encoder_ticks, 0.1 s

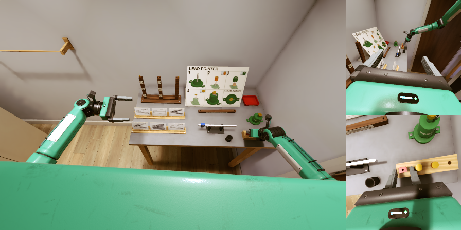R joints 5 45 -25 79 40 -41 11, 554 -477 79, 48 2 -88, 4 -100 0, 35. L joints 9 40 -16 86 128 -75 83, 522 247 329, 9 -99 -7, -100 -8 -6, 110. Torso joints 884. Base. Camera 124 4 911, 54 3 -84, 6 -100 0
2103,2557,1761,2947,2499,1583,2179,35,2147,2500,1868,3027,3501,1191,2993,110,884,0,0,2048

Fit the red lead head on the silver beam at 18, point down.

2113,2546,1756,2928,2498,1590,2170,35,2147,2501,1868,3027,3501,1191,2992,110,884,0,0,2048
